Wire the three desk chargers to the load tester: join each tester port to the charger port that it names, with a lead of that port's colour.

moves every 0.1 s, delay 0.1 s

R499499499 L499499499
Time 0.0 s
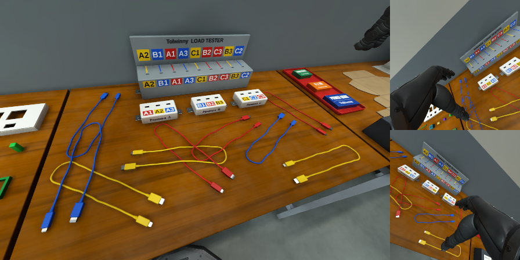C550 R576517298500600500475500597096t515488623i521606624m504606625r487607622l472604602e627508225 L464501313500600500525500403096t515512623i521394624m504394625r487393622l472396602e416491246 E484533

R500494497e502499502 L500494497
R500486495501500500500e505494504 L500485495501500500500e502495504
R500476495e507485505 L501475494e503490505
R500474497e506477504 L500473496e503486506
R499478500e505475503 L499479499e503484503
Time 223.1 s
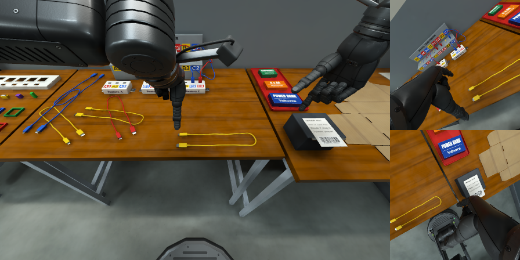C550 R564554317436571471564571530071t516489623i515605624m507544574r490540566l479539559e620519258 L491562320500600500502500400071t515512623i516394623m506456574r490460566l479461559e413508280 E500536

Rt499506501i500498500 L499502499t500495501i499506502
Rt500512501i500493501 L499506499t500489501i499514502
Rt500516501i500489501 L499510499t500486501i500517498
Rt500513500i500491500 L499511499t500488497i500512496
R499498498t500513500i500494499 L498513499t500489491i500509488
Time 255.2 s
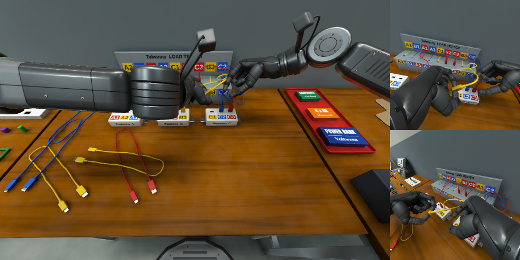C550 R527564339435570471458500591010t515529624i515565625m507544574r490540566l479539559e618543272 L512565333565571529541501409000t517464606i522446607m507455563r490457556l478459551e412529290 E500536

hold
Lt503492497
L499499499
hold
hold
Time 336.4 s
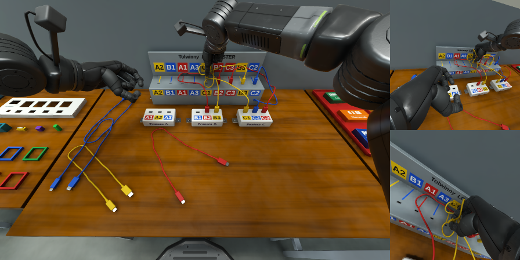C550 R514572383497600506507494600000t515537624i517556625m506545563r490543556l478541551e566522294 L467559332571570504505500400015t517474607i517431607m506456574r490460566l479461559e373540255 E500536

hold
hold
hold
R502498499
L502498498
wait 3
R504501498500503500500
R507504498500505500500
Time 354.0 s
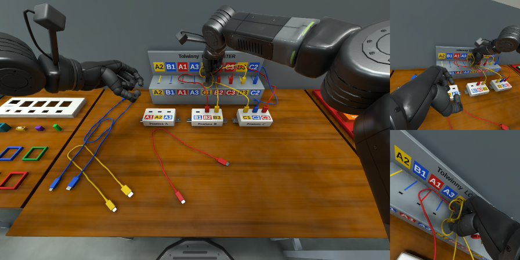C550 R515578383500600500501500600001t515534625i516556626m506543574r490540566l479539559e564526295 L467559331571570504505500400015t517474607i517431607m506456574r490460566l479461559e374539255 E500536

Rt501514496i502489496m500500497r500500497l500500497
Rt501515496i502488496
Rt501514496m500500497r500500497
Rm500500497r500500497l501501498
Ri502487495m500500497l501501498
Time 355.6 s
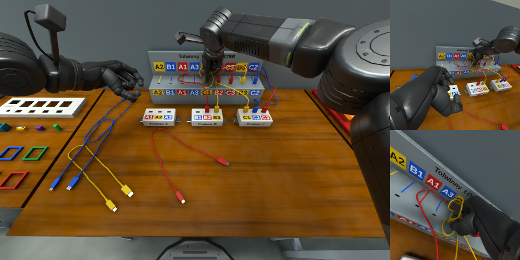C550 R514579383500600501508499600000t514537624i517555625m507545563r490542557l478542551e562526296 L467559332571570504505500400015t517474607i517431607m506456574r490460566l479461559e374539256 E500536

R503508498
R501508500
R500508500
hold
hold
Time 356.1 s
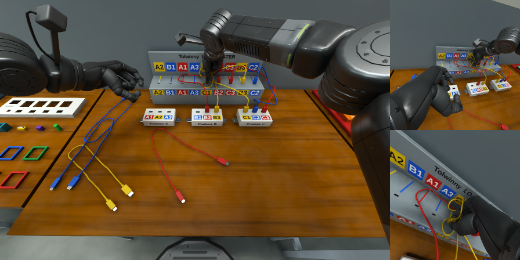C550 R515579383500600501508499600000t514537624i517555625m507545563r490543556l478542551e563526296 L467559332571570504505500400015t517474607i517431607m506456574r490460566l479461559e374539256 E500536

R501505500t503521492i503480492
R501502500t503519493i503482493
R501499500t503518494i503484494
R500497499t502517494i500485494
R499496499t501517494i494487494
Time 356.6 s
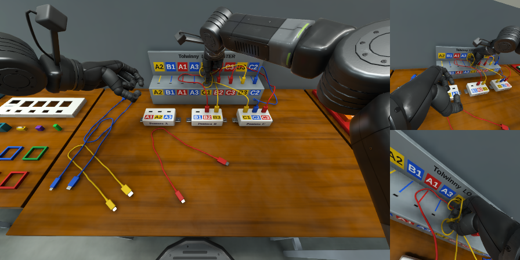C550 R515579383500600500508500600000t515537625i523554626m507545563r490543556l478542551e562526296 L467559332571570504505500400015t517474607i517431607m506456574r490460566l479461559e374539256 E500536

Rt502516494
Rt504515495
Ri502487495 L502498498500500501500
hold
hold
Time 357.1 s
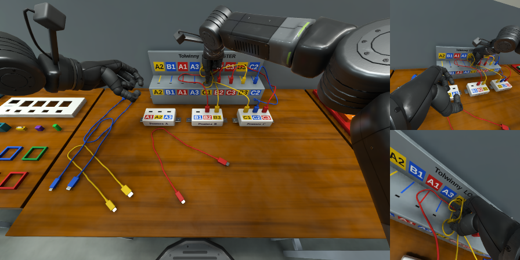C550 R514578383500600500508500600000t513536625i516555625m507545563r490543556l478542551e562526295 L467559331571571504505500400015t517474607i517431607m506456574r490460566l479461559e374539255 E500536

L501499499
R502498499t503513496i502489496m500500501r500500501l500500501
R502499499t503505498i501497498m500498503r500498503
R502500499t502496500i499507500m500500506r500497508l501498505
Rt502493500i499510500m500499506r500498505l501497507
Rt501493499i498510500m500500505
Rt500495500i499506500r500500502l500499504
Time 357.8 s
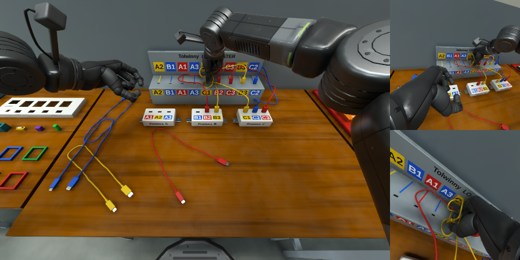C550 R515578383500600501508499600006t515531625i516562625m507544569r490541562l479539557e563526295 L467559331571571504505500400015t517474607i517431607m506456574r490460566l479461559e374539255 E500536

R500496499t500498500i500502500m500500502 L499499498499498501500
R500488499m499500502r500500502 L497499496498495503500
R501478498t500501500m499500502r500500502 L495499494496491505500
R501469498i500499500m500500502r500500502 L493499492494487507500
R504463495499502501500m500500502e495485494 L492499491493485508500
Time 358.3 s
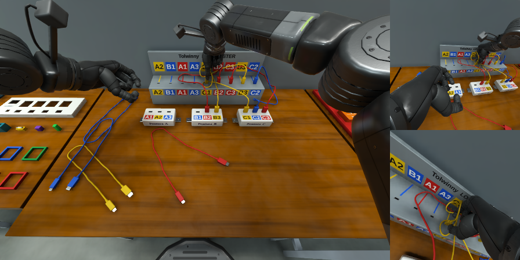C550 R515573383500600501508499600011t515529624i516565625m506543573r490540565l478539559e562525295 L465559330567574507513497401015t517474607i517431607m506456574r490460566l479461559e374538255 E500536

R509458488497504502500 L491499491493484509500
R517462479494509504500 L490500491493483510500
R525475470491513506500 L490500491492483510500
R530488465489515508500 L491500492492484510500
R532495462488516508500 L491499492492484509500e512482510
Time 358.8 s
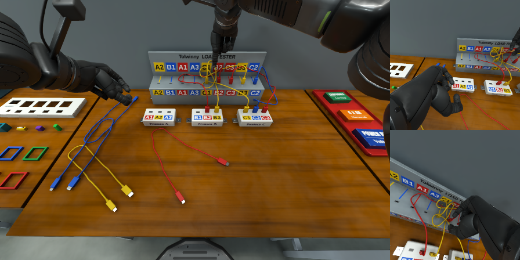C550 R521558375494600493521508597010t515529624i516565625m506543574r490540566l478539559e566516291 L459560327552584514541489409015t517474607i517431607m506456574r490460566l479461559e377532258 E500536

R532496462488517508500 L491499492493483509500e513481510
R531496462488517508500e534491485 L490499492493483509500e514481510
R532497462488517508500e534493484 L490500492493484510500
R532497461488516508500 L490499492492484510500
R532497461488516508500 L491500492492483510500
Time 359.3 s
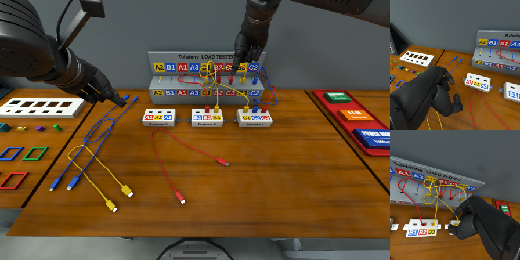C550 R535557356476595479543530585010t515529624i516565625m506543574r490540566l478539559e584511284 L453561324535592515565487425015t517474607i517431607m506456574r490460566l479461559e382524262 E500536

R532497461488516508500 L491499492493483509500
R532497462488517508500 L490500492493484509500
R532498461488517508500e533502478 L490500492492484509500e517485510
R531498461488517507500 L490500493492484509500e521480508
R531497461488516507500 L490500493493483510500e521476505
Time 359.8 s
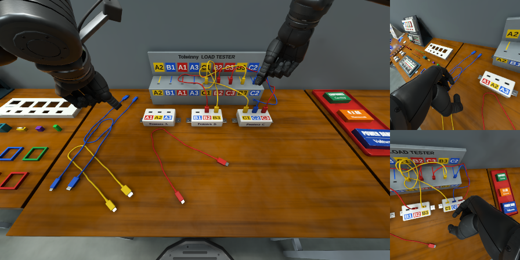C550 R549555338457585471558551563010t515529624i516565625m506543574r490540566l478539559e601512274 L448561320517598510585490448015t517474607i517431607m506456574r490460566l479461559e389517267 E500536

R531497462488516508500 L490500493493484509500e521477503
R530498462489516508500 L490500493493485509500e521478502
R527498465490514507500 L491501494494487507500e519482502
R523497470491512505500 L493500496496490506500e515485501
R516498479493508504500 L495500497497493504500e511491502
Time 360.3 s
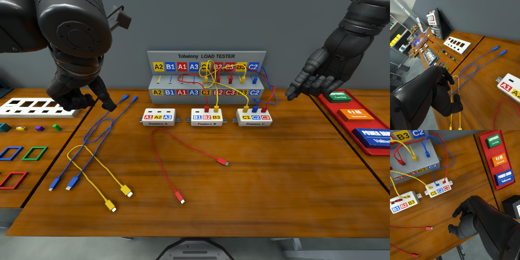C550 R562554320439574470564567537010t515529624i516565625m506543574r490540566l478539559e616515261 L442562317502600502596499471015t517474607i517431607m506456574r490460566l479461559e398506268 E500536

R507499489 Le506495501
hold
hold
hold
hold
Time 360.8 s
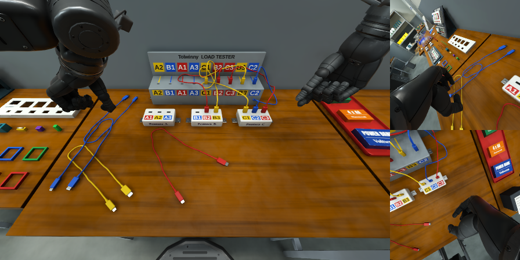C550 R565554317436571470564571530010t515529624i516565625m506543574r490540566l478539559e620517257 L441562317499600500597501475015t517474607i517431607m506456574r490460566l479461559e401504268 E500536

hold
R500499500500501500500 L499499499
R499499500 L498500499
hold
hold
hold
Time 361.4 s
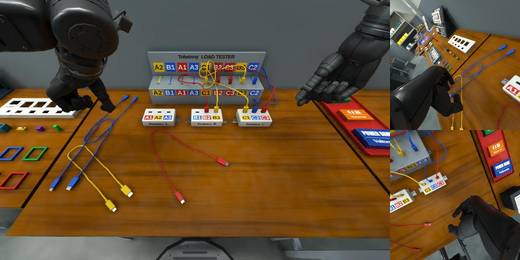C550 R564554317436571470564571530010t515529624i516565625m506543574r490540566l478539559e620517257 L441562317499600500597501475015t517474607i517431607m506456574r490460566l479461559e401504268 E500536

hold
B494506500
B484515500
B472526500
L495497495 B463534500
B458540500
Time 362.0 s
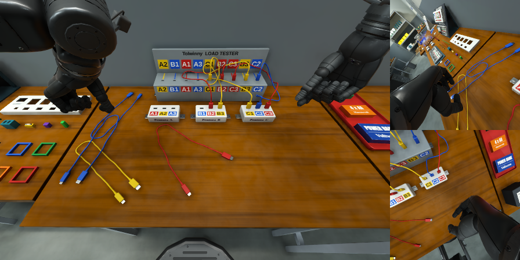C550 R564554316436570470564571530010t515529624i516565625m506543574r490540566l478539559e621517257 L440562316499600499597501475015t517474607i517431607m506456574r490460566l479461559e401504268 E500536

B456541500
B459538501
B465532501
B475524500
B486513500
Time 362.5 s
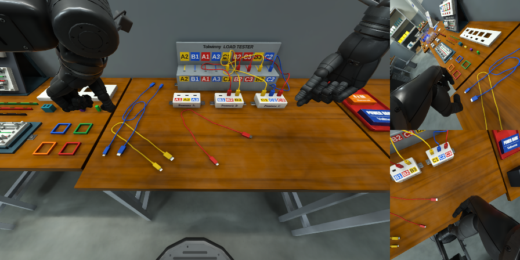C550 R565554317436571470564571530010t515529624i516565625m506543574r490540566l478539559e622517260 L441562318499600500597501475015t517474607i517431607m506456574r490460566l479461559e403504271 E500536

hold
hold
hold
hold
hold
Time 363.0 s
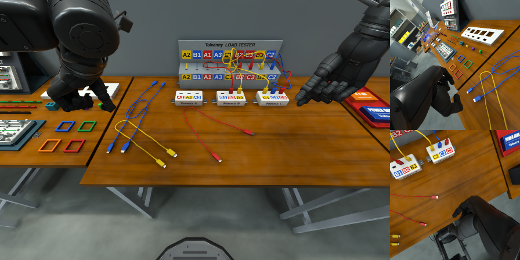C550 R564554317436570470564571529010t515529624i516565625m506543574r490540566l478539559e619517257 L441562317499600500597501475015t517474607i517431607m506456574r490460566l479461559e400504268 E500536

hold
hold
hold
hold
hold
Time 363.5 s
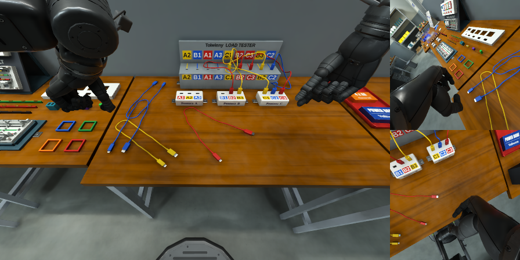C550 R565554317436571470564571530010t515529624i516565625m506543574r490540566l478539559e620517257 L441562317499600500597501475015t517474607i517431607m506456574r490460566l479461559e401504268 E500536

hold
L500509499i500501500
R499498498 L500521499
L500536499
R498498498 L500543500
L500548499e500518515
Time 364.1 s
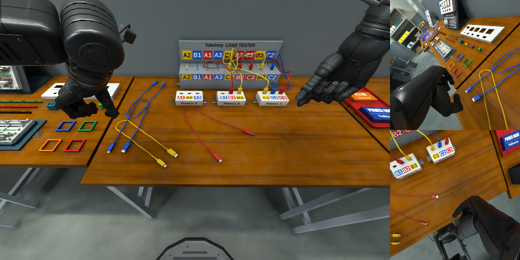C550 R564554317436571470564571530010t515529624i516565625m506543574r490540566l478539559e620517257 L441569317499600500597501475015t517474607i517432607m506456574r490460566l479461559e401507271 E500536

R498498497 L501547499e502517515
L501544499501500499500e503517514
L501540499e503516513
R499499498 L500532499
L500523499
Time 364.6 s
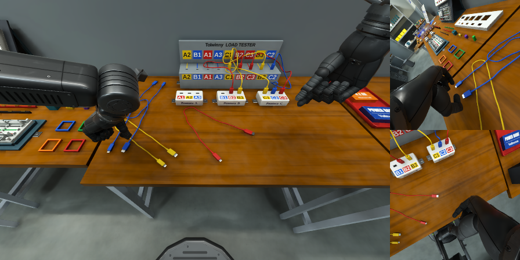C550 R564553316436571470564571530010t515529624i516565625m506543574r490540566l478539559e620517257 L442591317500600500597500475015t517474607i517432607m506456574r490460566l479461559e402515277 E500536

L500512499
L500505499
hold
hold
hold
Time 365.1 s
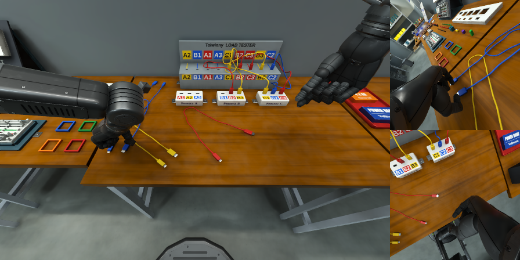C550 R564553316436571470564571530010t515529624i516565625m506543574r490540566l478539559e620517257 L442598317500600500597500475015t517474607i517432607m506456574r490460566l479461559e402518280 E500536

L500507500500502500500
L501516500500504500500
L501520500499504500500
L501518500500503500500
L500514500
L500512499
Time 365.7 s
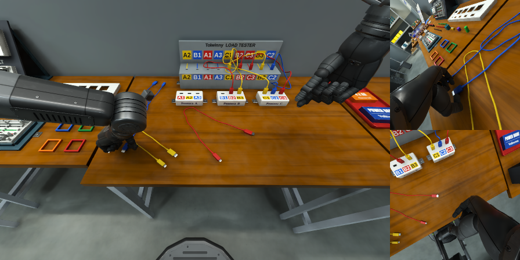C550 R564553316436571470564571530010t515529624i516565625m506543574r490540566l478539559e620517257 L443604317500600500596500471015t517474607i517432607m506456574r490460566l479461559e403522282 E500536

hold
L499502499
L499500499
Lt500495500i500504501
hold
Li500505501
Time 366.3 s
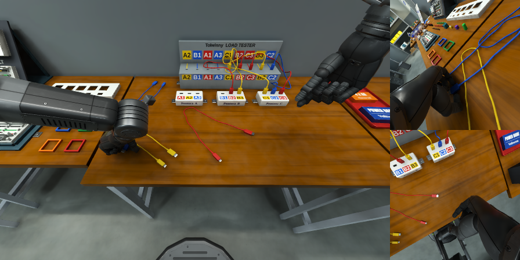C550 R564553316436571470564571530010t515529624i516565625m506543574r490540566l478539559e620517257 L442608318500600500595500470014t517473607i517433607m506456574r490460566l479461559e403523283 E500536

Li501505500
Li501505500
Lt501498500i501505500
Lt501501500i499500500
Lt500498498i500503498m500500499r500499499l500500499
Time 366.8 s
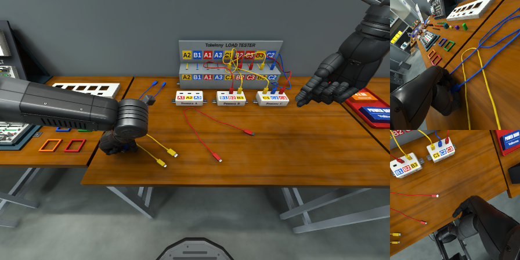C550 R564553316436571470564571530010t515529624i516565625m506543574r490540566l478539559e620517257 L442608318500600500595500470006t517469607i518439608m506456574r490460566l479461559e403523283 E500536

Lt501494497i501506497m500500497r500500497l501500497
Lt501491496i502509496
L500497499m500500497r500500497
L500493499t500491496i501510496m500500497r500500497l501500498
L500486499t500490496m500500497l500500498
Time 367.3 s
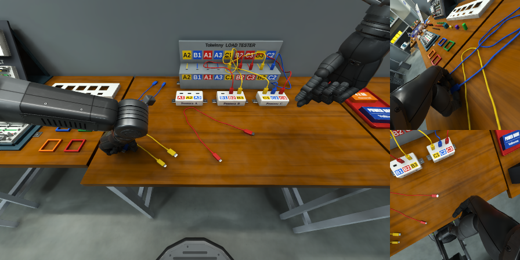C550 R564553316436571470564571530010t515529624i516565625m506543574r490540566l478539559e620517257 L442608317500600500595500470005t518468606i519440607m506456571r490460563l479461557e403523283 E500536

L500480499i502510495m500500497r500500497l500500498
L502471500501501499500m500500497r500500497l500500498e499484491
L508463501502503498500e499480489
R495499499 L519461504505506495500m500500497r499499498l500499498e502480490
R488499500 L532467506508511493500
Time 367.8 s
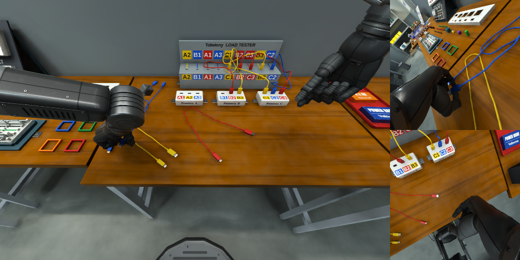C550 R564553316436571470564571530010t515529624i516565625m506543574r490540566l478539559e620517257 L444597318501600501595499469004t517468606i519440608m506456566r491460559l479461554e402518279 E500536

R479499501 L540475508510514491500
R471499502 L544479509511515490500m500499498r500499499l500499499
R464498502 L544481509512515489500
R459498502e479487517 L544482508512515489500e509494502
R457499502 L544482508512515489500t502491495r500499499l500499499
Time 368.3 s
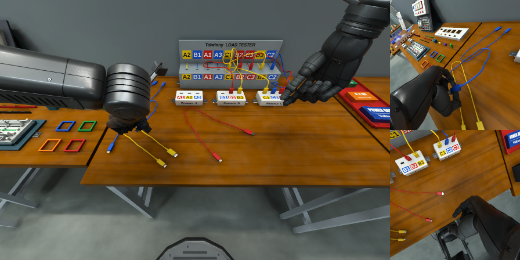C550 R554553317436571470564571530010t515529624i516565625m506543574r490540566l478539559e616515261 L463585322517598515586493449005t517468606i519440608m506455563r490459557l478459552e405513279 E500536

R457499503 L544481509512515490500
R459500504 L544481509512515490500
R461500506 L545481510512516489500e509502506
R465502507500500500500 L544481510512516489500e510502506
R470504509 L544481509512516489500e509502506
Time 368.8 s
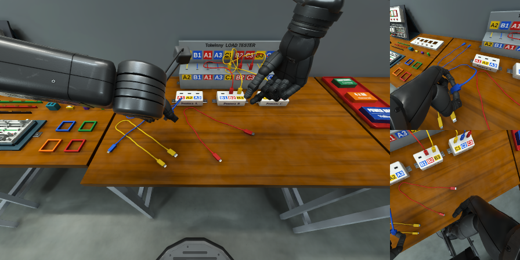C550 R534554319436571470564571530010t515529624i516565625m506543574r490540566l478539559e604510270 L485576327538589526569492428005t518468606i519440608m506455562r490458556l478458551e410512281 E500536

R474506511 L544482509512515489500e510505508
R478507514 L544483509512515489500e509507509
R483507514 L538484509511513491500
R488505511 L531486507509511492500
R492503506 L521490504506507495500
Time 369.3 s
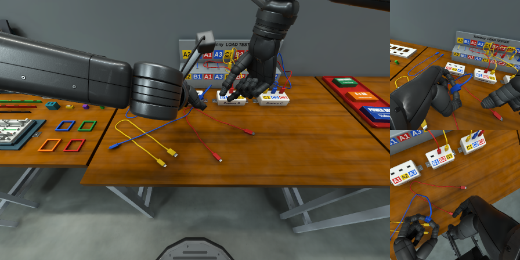C550 R522556325436571470564571530010t515529624i516565625m506543574r490540566l478539559e594509277 L507567332559575530548497412005t518468606i519440608m506455562r490458556l478458551e415513284 E500536

L511494501503504497500
R498499500 L504497500
hold
hold
L499499500
hold
